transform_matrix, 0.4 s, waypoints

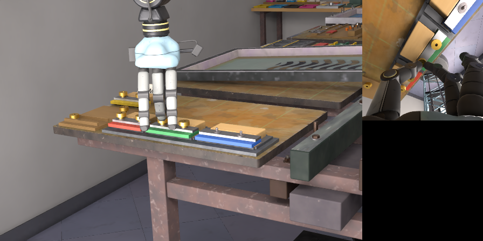R 549 42 62, 0 -2 -100, -28 -96 2, 2, tips 0 -12 172, 30 97 175, 0 13 176, -30 99 174. Base. Camera 295 -1281 431, 21 94 -28, 97 -24 -6
matrix: 0.960 -0.280 -0.001 0.549 -0.280 -0.960 -0.017 0.042 0.004 0.017 -1.000 0.062; gripper: 0.002; thumb: 0.000 -0.012 0.172; index: 0.030 0.097 0.175; middle: 0.000 0.013 0.176; ring: -0.030 0.099 0.174
base: 0.000 0.000 0.000

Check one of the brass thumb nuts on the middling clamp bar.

matrix: 0.879 -0.476 -0.012 0.550 -0.476 -0.879 -0.020 0.042 -0.001 0.023 -1.000 0.058; gripper: 0.000; thumb: 0.000 -0.001 0.167; index: 0.030 0.095 0.176; middle: 0.000 -0.011 0.164; ring: -0.030 0.095 0.176
